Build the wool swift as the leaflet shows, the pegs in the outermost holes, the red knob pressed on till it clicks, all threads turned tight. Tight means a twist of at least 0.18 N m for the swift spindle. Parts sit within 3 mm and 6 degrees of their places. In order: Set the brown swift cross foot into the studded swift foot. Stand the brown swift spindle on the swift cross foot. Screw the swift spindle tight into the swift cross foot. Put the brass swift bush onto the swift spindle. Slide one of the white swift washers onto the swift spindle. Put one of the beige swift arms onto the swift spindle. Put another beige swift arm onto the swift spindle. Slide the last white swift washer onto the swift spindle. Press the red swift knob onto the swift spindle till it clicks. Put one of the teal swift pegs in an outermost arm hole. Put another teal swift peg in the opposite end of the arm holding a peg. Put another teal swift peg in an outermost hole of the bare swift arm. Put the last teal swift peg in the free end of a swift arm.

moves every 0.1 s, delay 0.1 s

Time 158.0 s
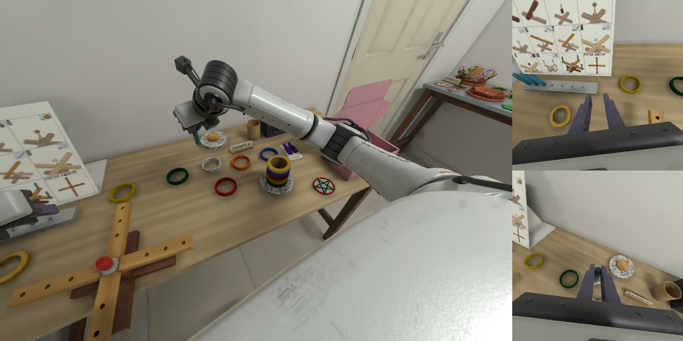C546 R449578371451569553573500568014e553563330 L372593304462577552581500559028e374554202 E468547

B500500442
B500500448
B500500454
L500500499 B500500461
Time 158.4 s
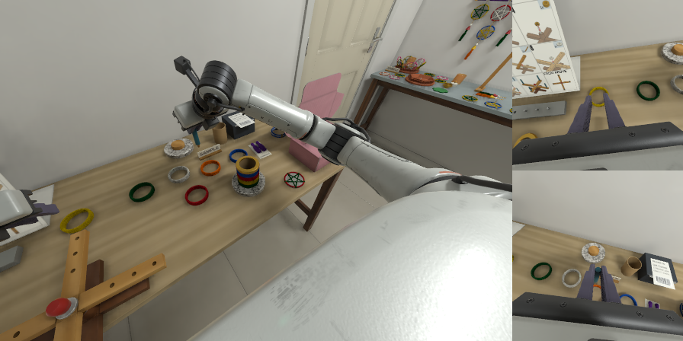C546 R449578370451569553573500568014e552563330 L372593304462577552581500559028e374554201 E468547

R499500500 B500500469
L499500499 B500500476
B500500484
R499500500 L499500499 B500500492
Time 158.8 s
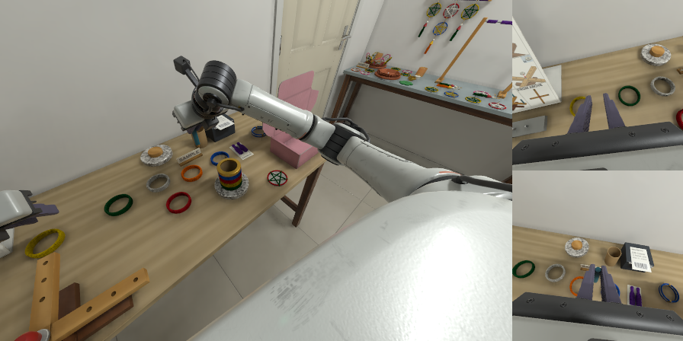C546 R449578370451569553573500568014e550563331 L372593304462577552581500559028e374554198 E468547

hold
hold
hold
hold
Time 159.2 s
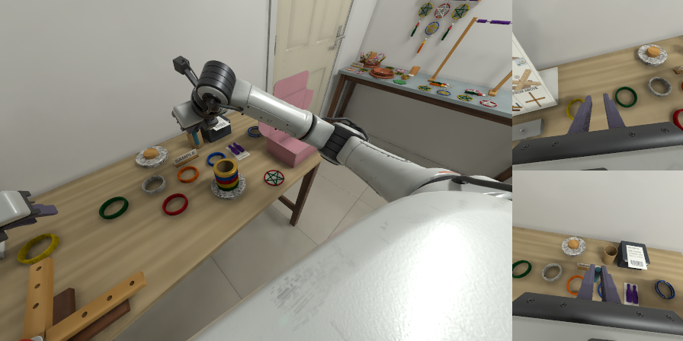C546 R448578370451569553573500568014e550563331 L372593303462577552581500559028e374554198 E468547

E503500
E518498
E546494
E580490
E611486
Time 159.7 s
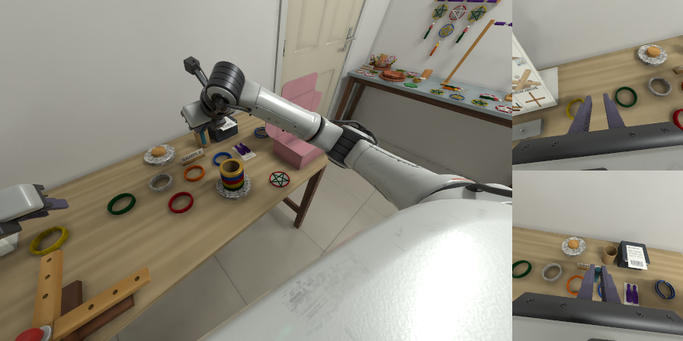C546 R464578375457569558580500560014e560563325 L381593317468577556587500549028e372554212 E475546

E633483
E642482
E639483
E623485
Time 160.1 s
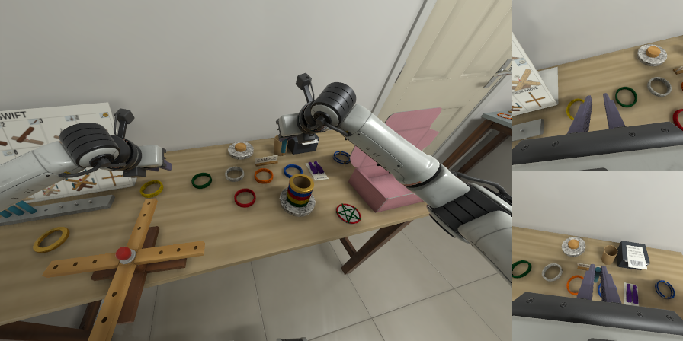C542 R547579370495569572600500507014e601565276 L445595366503577564600500495028e381556282 E507542

E596488
E560492
hold
hold
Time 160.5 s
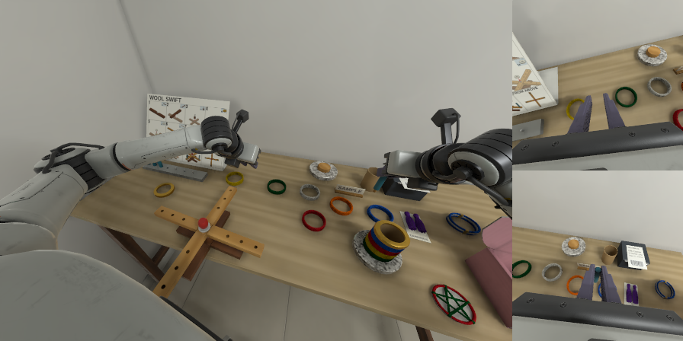C539 R598580340523569568595500468014e611566233 L502596376528577558590500457028e410557324 E530539

hold
hold
hold
hold
R488501496500495500500 L488499505500496500500
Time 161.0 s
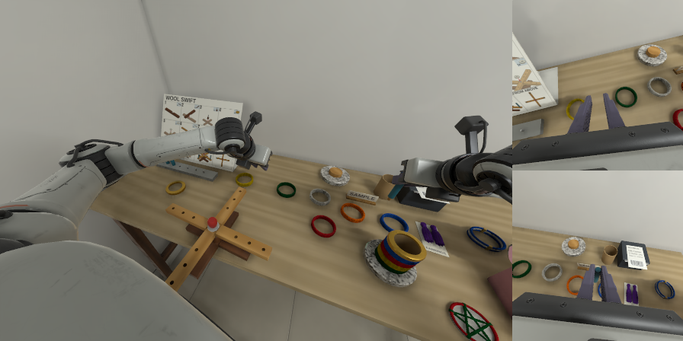C539 R600580338525569568594500466014e611566230 L506596376529577557589500455028e413557326 E531539

R474501492500490500500 L475498510499491500500
R460501488500486500500 L463497514499487500500
R452502486500483500500 L454497517499484501500
R448502484500481500500 L450496518499483501500
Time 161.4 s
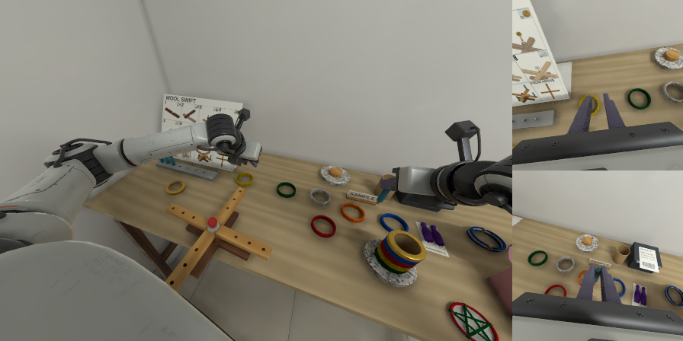C539 R584581333511569572599500485014e611568227 L491595382518577561596500472028e406554323 E531539

R447501483499480501500 L450496518499483500500
R447501483499480501500 L450495518499482500500
R446502483500480500500 L449496518498482501500
R446502483500480500500 L450496518498483501500
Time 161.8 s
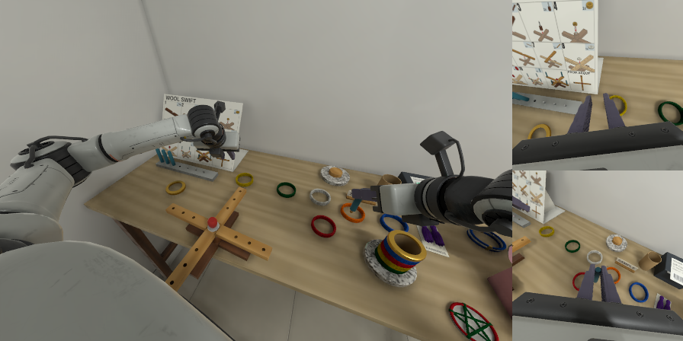C539 R561582326490569571599499515014e611570227 L468593390502579562600500498028e399551319 E531539

R447501483500480501500 L450496518499483500500
R448501482499480500500 L450496518499482500500
R447502481499480500500 L450496518499482500500
R447502482500480500500 L450497517499482500500
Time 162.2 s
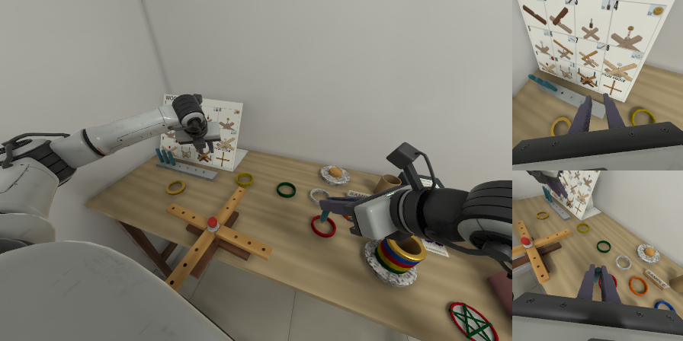C539 R537582318469570565590500544014e608571231 L446591398486580558597499524028e395549316 E531539

R448502481500480501500 L450498517499483500500
R449503481500481501500 L450498517499483500500e498495499
R449504481500481500500 L450499516499482500500e500494501
R452505482500482500500 L451501516500482500500e503499503
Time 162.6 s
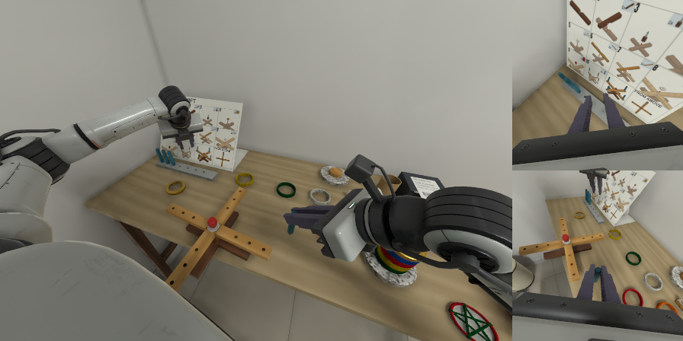C539 R514584310451569553573500568014e602573238 L424590406472582550587500549028e395546316 E531539

R459505484500484500500 L451503516500483500500
R470504488500488501500 L451505516499483500500
R481503492500492501500 L452506516499483500500
R490502496 L457508515500484500500
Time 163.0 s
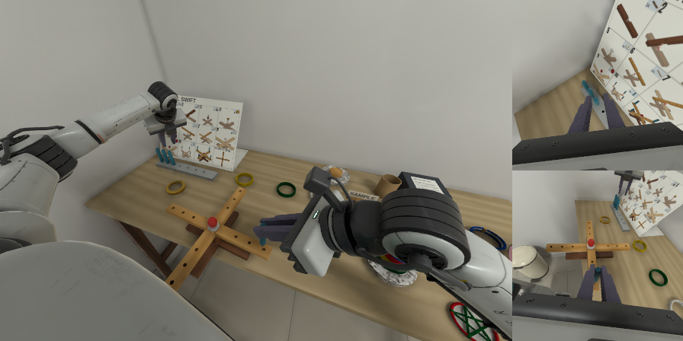C539 R500585305442569543559500581014e597574243 L403592413460583540571500571028e398548319 E531539

R496501498500499500500 L463509513500487500500
L473508509500491500500
R500500500 L483505506501494500500
L491503504501497500500
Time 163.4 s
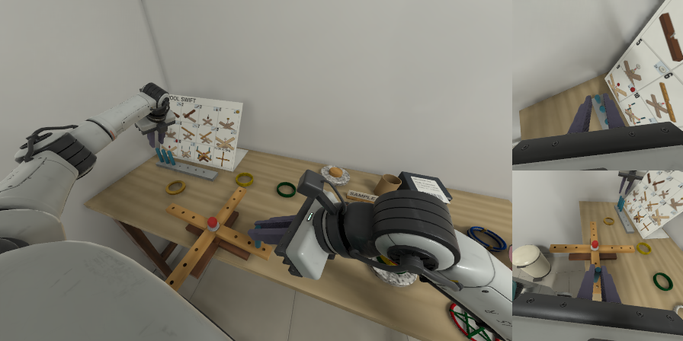C539 R499586304441569542558500581014e596574243 L390596417455583533559500581028e404548322 E531539

L496501503
L499500502500499501500
R500500500
hold
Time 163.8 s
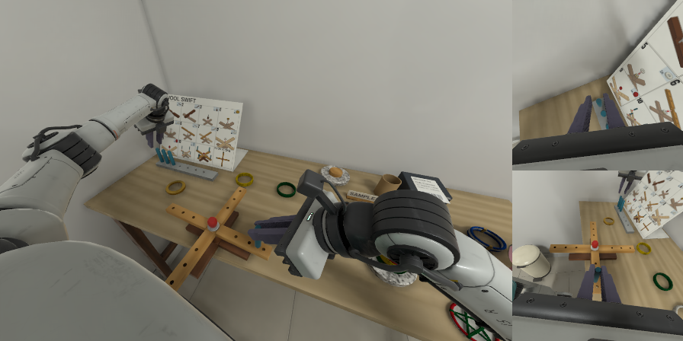C539 R499586304441569542558500581014e596574243 L389596418454583532557500582028e405549323 E531539

hold
hold
L500508500500501499500
L499516501
L497518502
